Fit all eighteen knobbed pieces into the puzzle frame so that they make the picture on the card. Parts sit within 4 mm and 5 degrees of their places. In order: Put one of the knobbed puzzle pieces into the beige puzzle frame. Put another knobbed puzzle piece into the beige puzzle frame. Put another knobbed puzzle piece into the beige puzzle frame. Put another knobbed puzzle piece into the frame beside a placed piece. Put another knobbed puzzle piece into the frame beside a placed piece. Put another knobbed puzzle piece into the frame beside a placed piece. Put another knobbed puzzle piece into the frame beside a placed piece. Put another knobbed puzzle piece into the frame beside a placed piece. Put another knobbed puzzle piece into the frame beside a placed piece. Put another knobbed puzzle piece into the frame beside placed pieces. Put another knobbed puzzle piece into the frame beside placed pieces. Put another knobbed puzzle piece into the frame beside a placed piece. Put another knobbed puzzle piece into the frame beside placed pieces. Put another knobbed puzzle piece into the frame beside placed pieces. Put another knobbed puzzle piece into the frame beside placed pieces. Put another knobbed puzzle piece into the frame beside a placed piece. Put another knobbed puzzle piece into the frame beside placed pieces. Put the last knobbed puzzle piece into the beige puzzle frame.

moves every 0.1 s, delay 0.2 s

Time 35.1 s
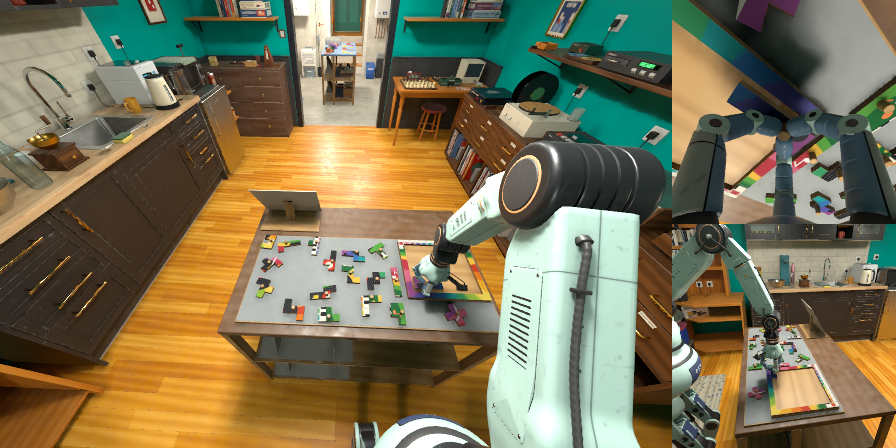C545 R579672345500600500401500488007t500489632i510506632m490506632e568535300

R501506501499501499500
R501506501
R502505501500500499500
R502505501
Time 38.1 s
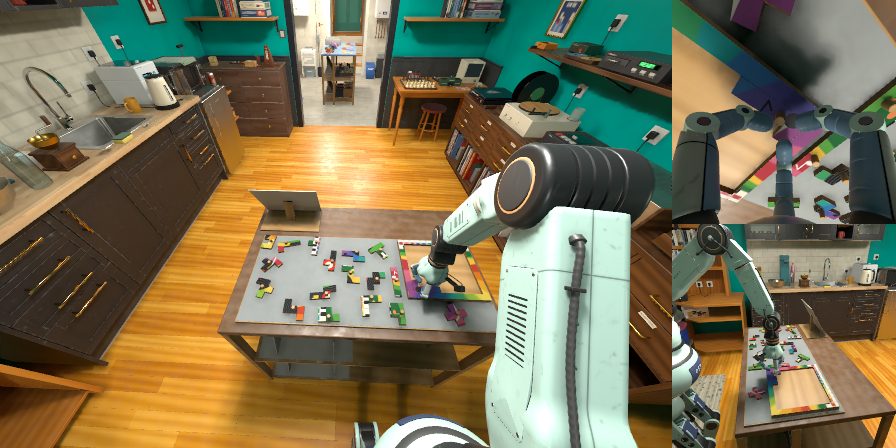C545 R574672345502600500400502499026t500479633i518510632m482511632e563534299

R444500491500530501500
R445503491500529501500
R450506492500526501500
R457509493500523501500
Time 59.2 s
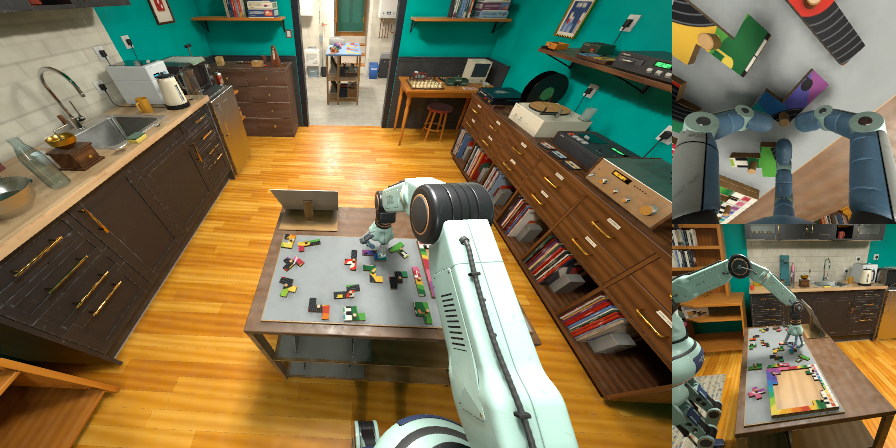C545 R544676387500600500492500600026t500479632i518510632m482510632e548561317

R499514501i496498500
R499511500t500504500i496498500m504498500
R500506500t500503500i496498500m504498500
Rt500503500i496498500
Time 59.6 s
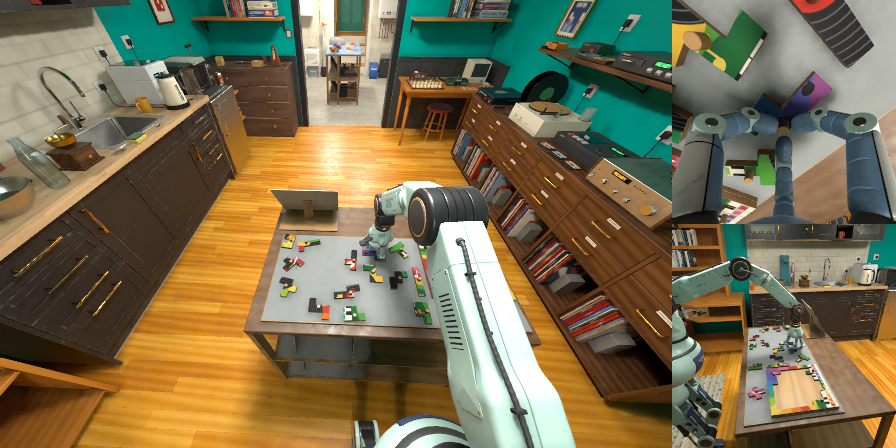C545 R544680387500600500492500600015t500485632i514508632m486508632e548564319

R500501500t500504500i496498500m504498500
Rt500499500i496497500m502499500
R500495500t500501499i497498498m503498498
R500484500t500506495i492495493m508495493
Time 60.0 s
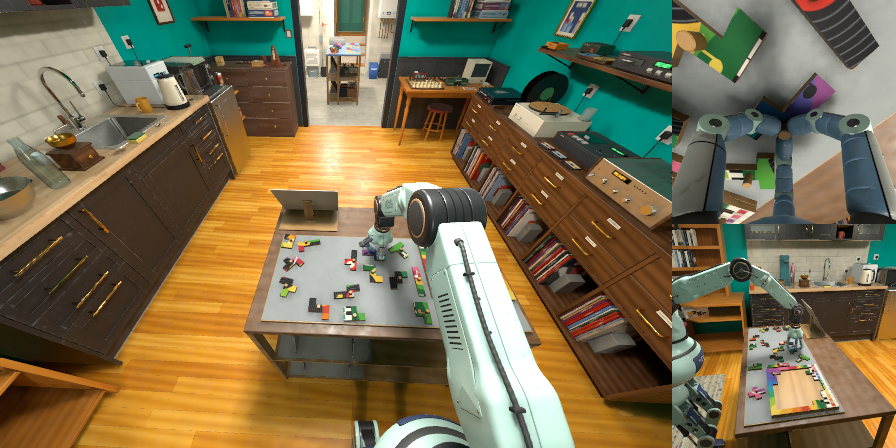C545 R544681388500600500492500600009t500488633i511506633m489507633e548564319

R508475496t500511492i487493488m514492488
R524470489t500512492i486492488m514492488
R539472482t500510493
R548480477
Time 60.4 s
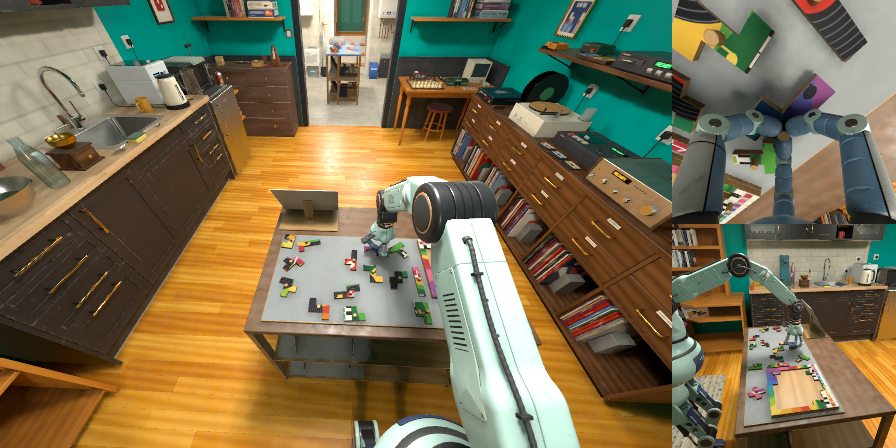C545 R549671385500600500492500600007t500489631i510505632m490506631e551556315

R553487475499499500500m514492489
R555491475
R555494475
R554497475500499500500
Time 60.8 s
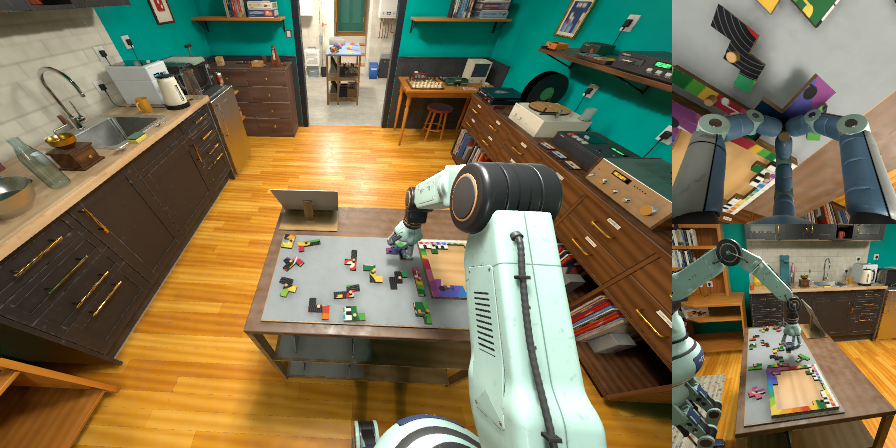C545 R571664375500600500491500600007t500489631i510505632m490506631e562545309

R555498475
R555500474
R554502475
R553505476499499499500
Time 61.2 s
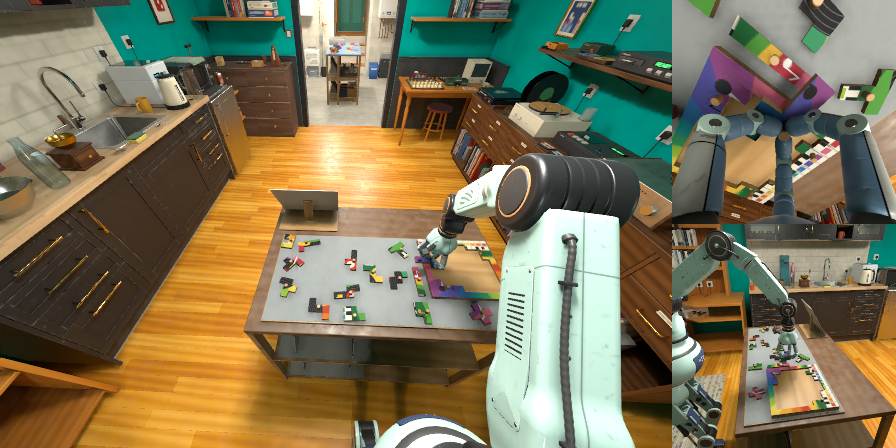C545 R595664363499600501491499600007t500489631i510505632m490506631e575541303

R550508477
R541512481
R528516487
R513520494
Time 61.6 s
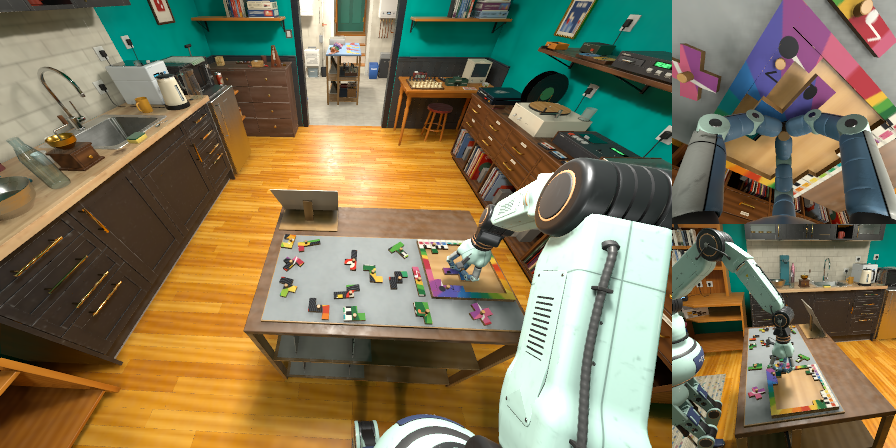C545 R616667353500600500490500599007t500489631i510505632m490506631e586542300

R503518499
R500509500
hold
hold
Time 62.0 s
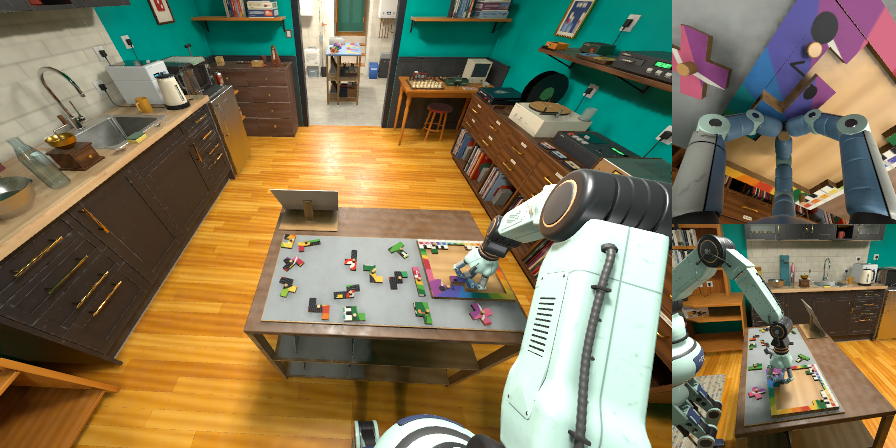C545 R620674351500600500490500599007t500489631i510505632m490506631e589546301

R500500500
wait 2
R500501500
R500503500501499500500
R500505499502499499500
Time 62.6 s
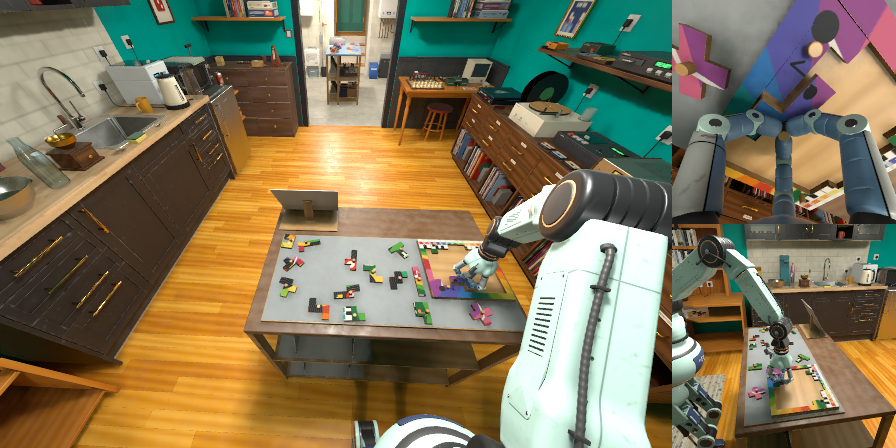C545 R620674351500600500490500599007t500489631i510505632m490506631e589547301

R500506499
R500506500
R500506500
R500505499
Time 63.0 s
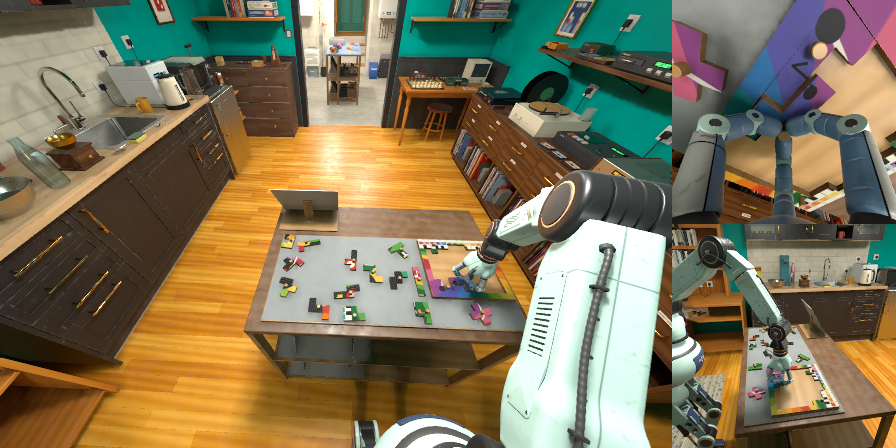C545 R620676351501600501489499599007t500489631i510505632m490506631e589547302

R500505499
R500504499
R500503500
R500502500
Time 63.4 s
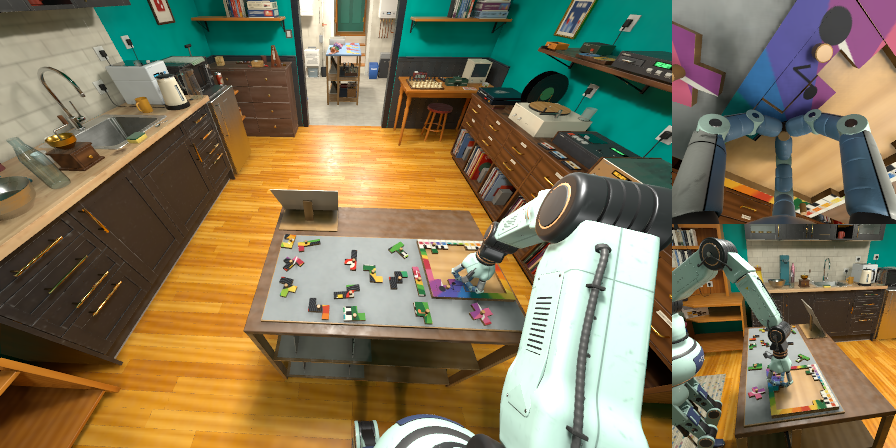C545 R620679351501600501489499599007t500489631i510505632m490506631e590549302

hold
hold
Rt500508495i488494491m512493491
Rt500504498i495497497m505497497
Rt500499500i501500500m499500500
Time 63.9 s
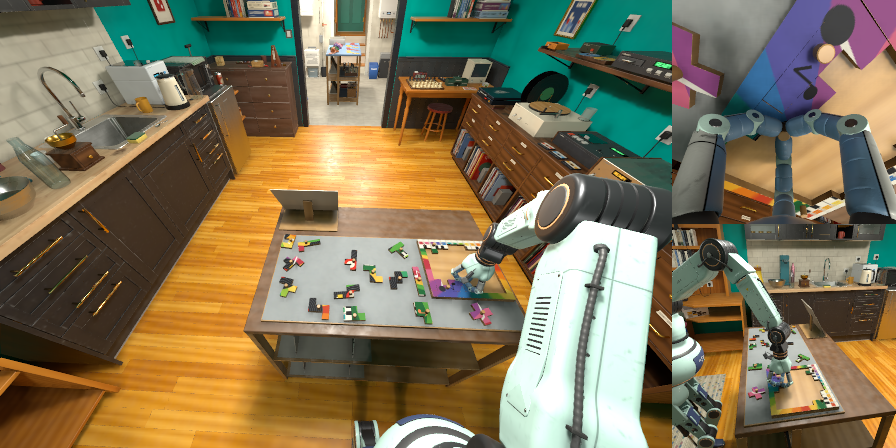C545 R620679351501600501489499599007t500489632i510506632m490506632e590549303

Rt500497500i502501500m498501500
Rt500495500i504502500m496502500
Rt500492501i507504500m493504500
Rt500493501
Rm496503501
Rt500499500
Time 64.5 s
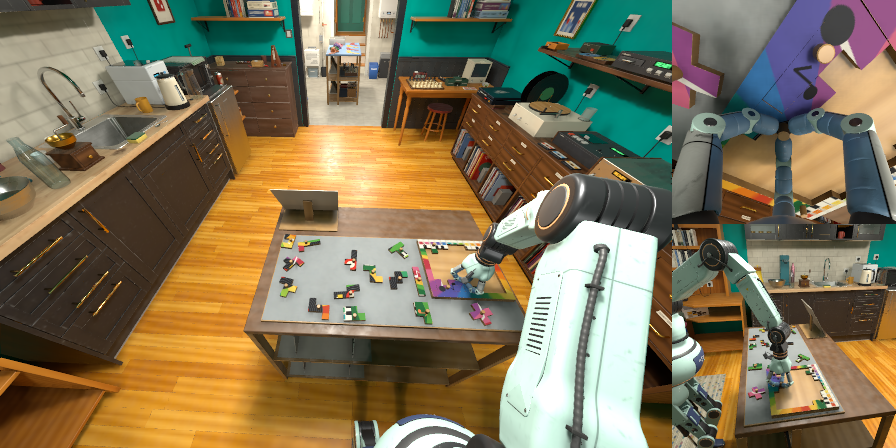C545 R620679351501600501489499599019t500482632i515508632m485508632e590549303

hold
R500499500
R499490500
R496478500501499500500
R478476502500494500500
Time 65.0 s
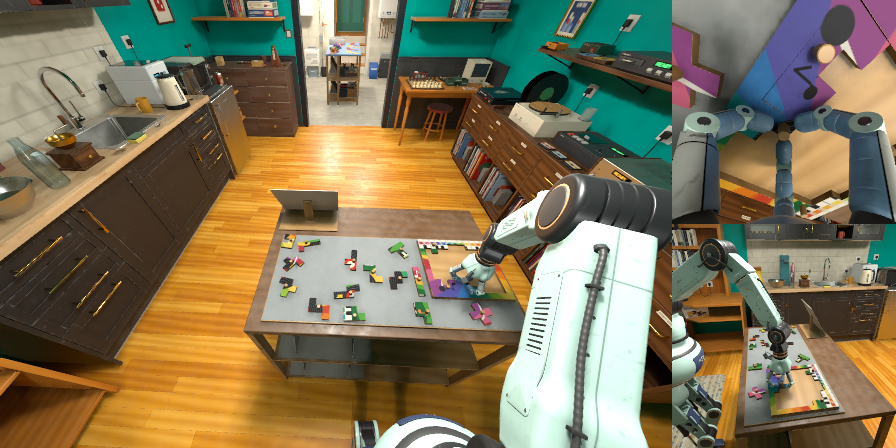C545 R620679351501600501489499599025t500480632i518510632m482510633e589548302

R455482505499488500500
R441492507499484501500
R437498507499483501500
R443503505499485501500
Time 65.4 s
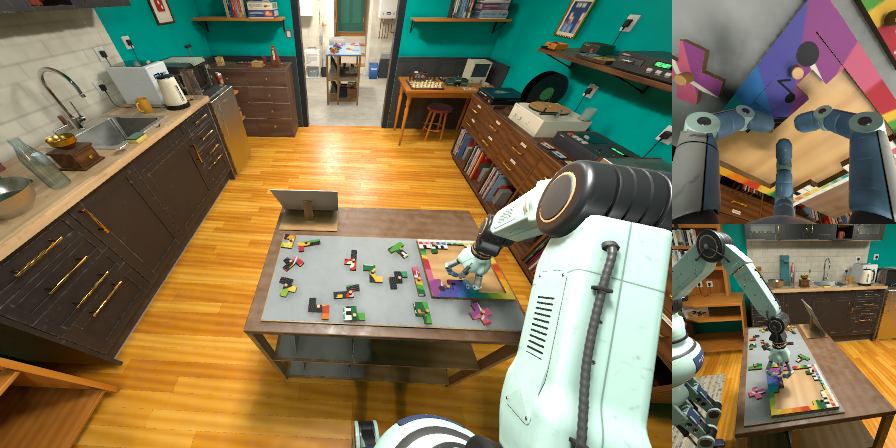C545 R606670353501600502477499597025t500480632i518510632m482510633e579540301

R451507505499487501500
R464511504499490501500
R478514503499494500500
R490511501500497500500
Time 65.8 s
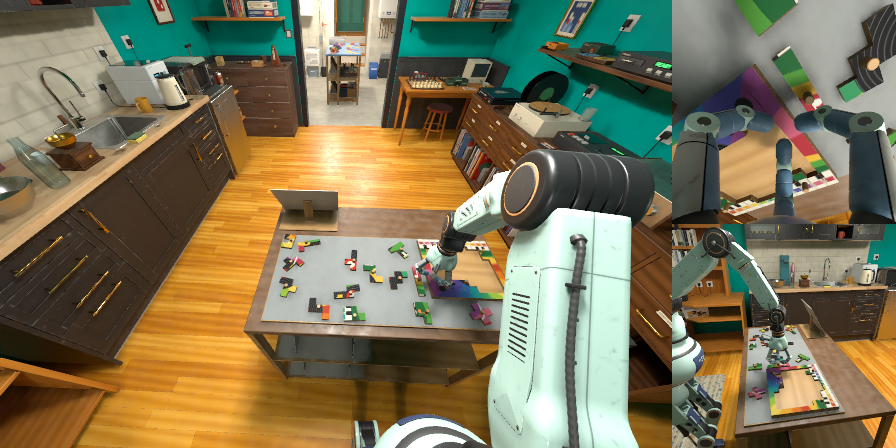C545 R583672355500600500456500590025t500480632i518510632m482510633e569540304

R497505500
hold
hold
R499507500t500505500i496498500m504497500
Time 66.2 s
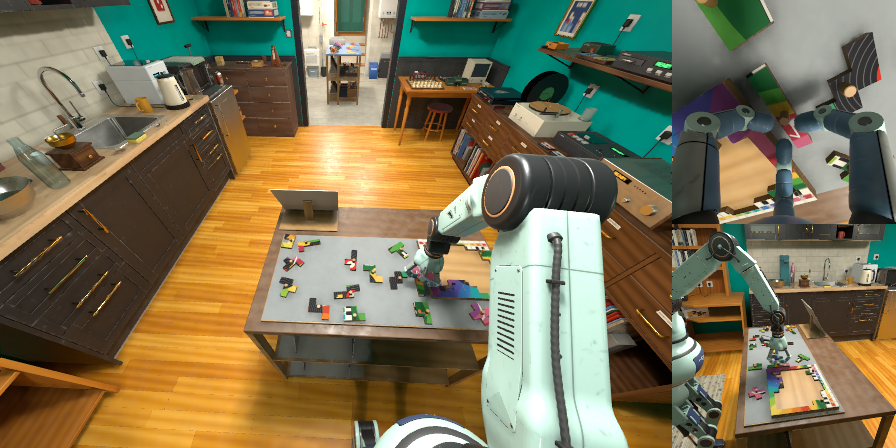C545 R579675356500600500453500588025t500480632i518510632m482510633e567542306

R499514500
R499514500t500505500m504497500
R500509500t500504500i496498500m505498500
R500504500t500504500i496498500m505498500
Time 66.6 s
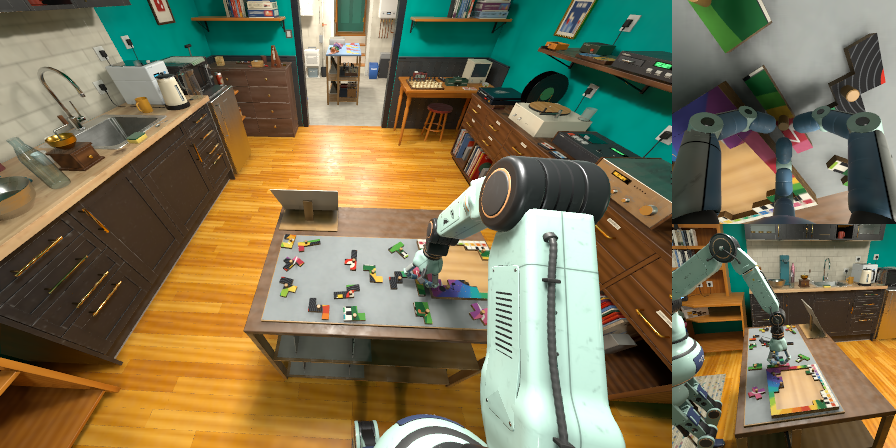C545 R579679356500600500453500588018t500484632i515509632m485508633e568545308

Rm505498500
Rt500504500i496498500m504497500
R500498500t500501499i498499499m502498498
R500488500t500505496i492495494m508495493
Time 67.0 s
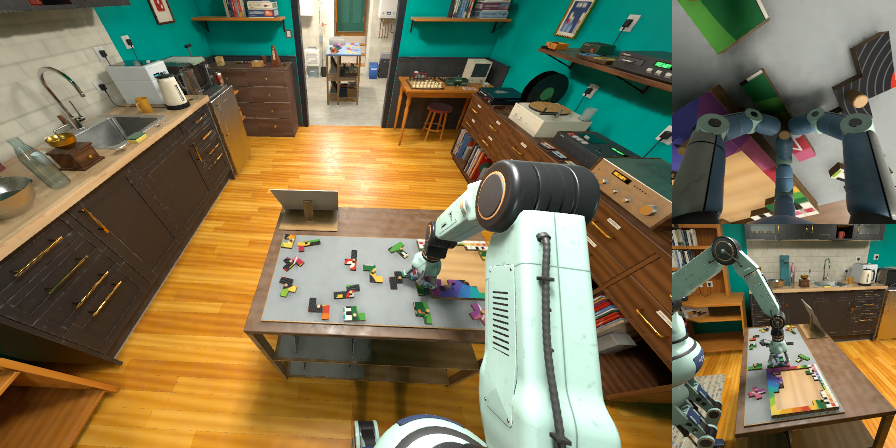C545 R579681356500600500453500588010t500488633i512507632m489506633e568546308

R501477500500504500500t500509492i487492488m514492487
R503475503500517500500t500511492i486491488m515492487
R506480507500530500500t500510493i486492489m514492489
R507486509500536500500
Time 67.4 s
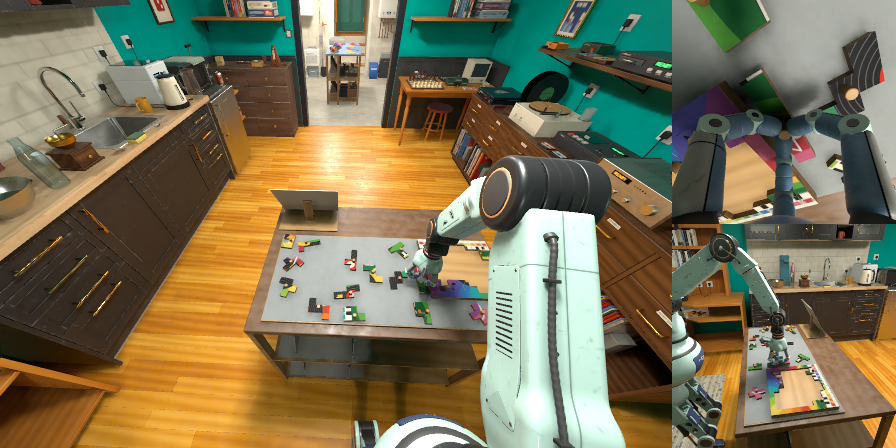C545 R579674356500600500458500591007t500489631i510506631m490505632e567541305

R508490509500538500500
R508493509500539500500
R508495509500539500500
R508496509500539500500
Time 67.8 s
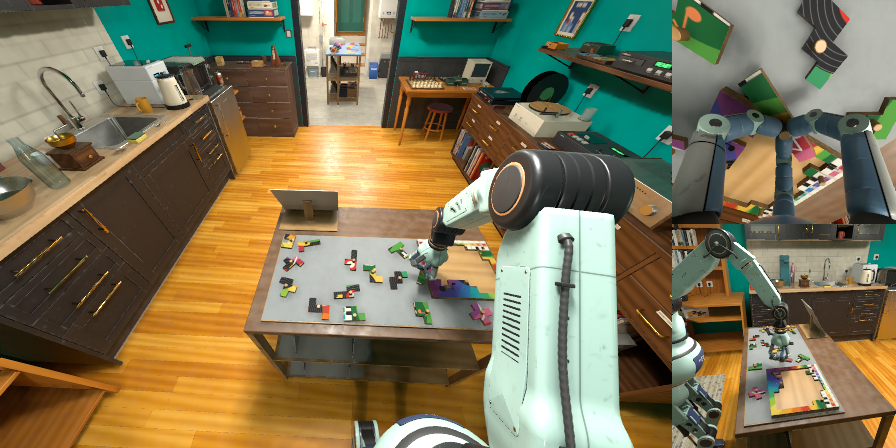C545 R582668360500600500511500599007t500489631i510506631m491505632e569540304

R508497509500539500500
R508498509500538500500
R508498508500539500500
R508498509500539500500
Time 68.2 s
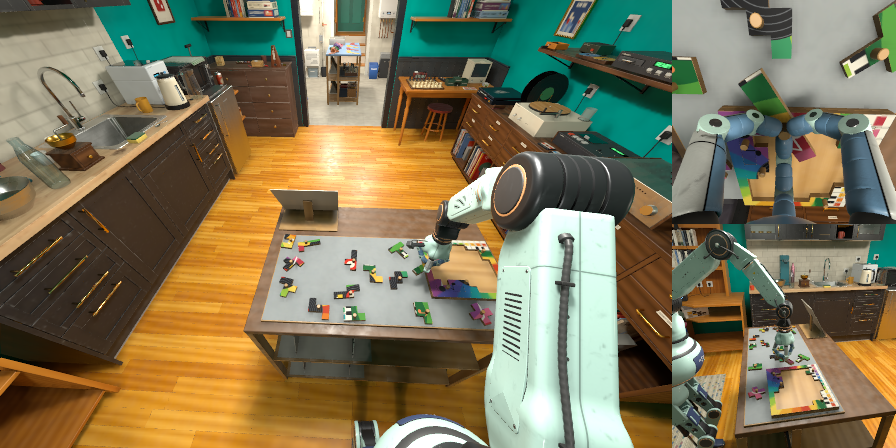C545 R586667363500600500564500577007t500489631i510506631m491505632e570542305

R508499509500539500500
R507500508500539499500
R507499509500539499500
R508499509501539500500
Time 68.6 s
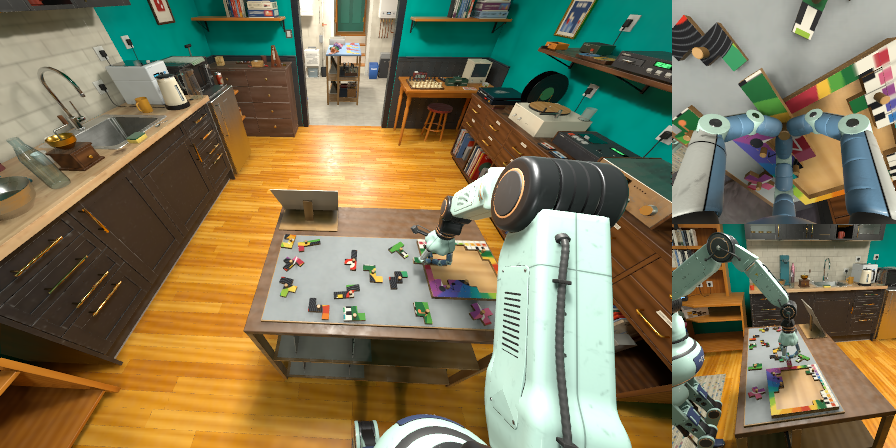C545 R589666367500600500596500527007t500489631i510506631m491505632e572544306

R508500509501539500500
R508501509500538500500
R508502509500539500500
R508502509500539500500
